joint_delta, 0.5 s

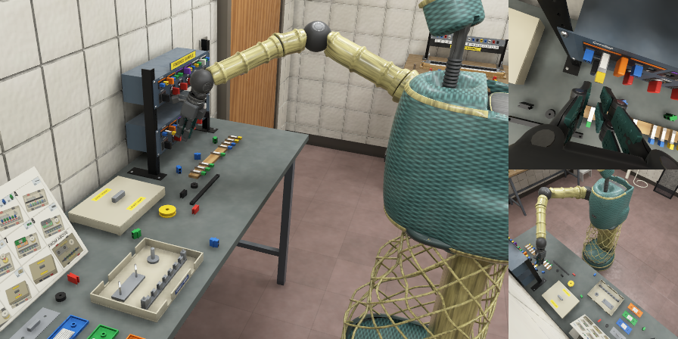R joints 112 13 57 74 -77 -59 55, 957 17 1046, 34 1 -94, 2 -100 0, 19. Torso joints 671. Base. Camera 83 1638 1851, 30 -83 -46, -93 -35 4

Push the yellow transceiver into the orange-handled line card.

R500500500499500500499481 B500500500
